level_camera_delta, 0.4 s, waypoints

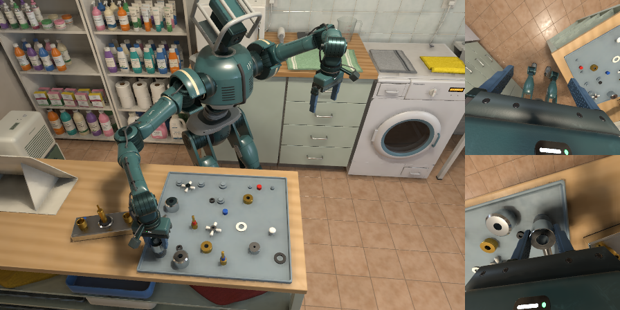R -266 918 575, 0 100 1, -99 0 11, 44. L 316 645 978, 0 100 0, -77 0 -64, 110. Base. Camera 1837, -1 68 74, 100 2 0

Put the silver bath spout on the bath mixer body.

R459426521500500500484 L500500500 B500500500
